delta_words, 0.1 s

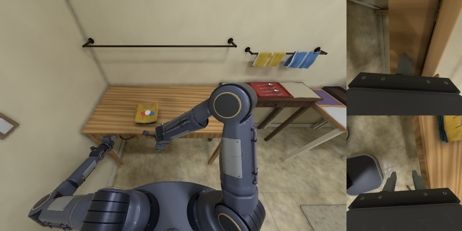R -78 646 342, -16 94 31, 14 -29 95, 40. L -501 850 504, 1 45 90, 0 -90 45, 0. Base. Head 0 49. Camera 1597, 0 75 66, 100 0 0

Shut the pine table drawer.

R right 0 L right 1 up 1 away 5 tipaway 0 B500500500 E499500
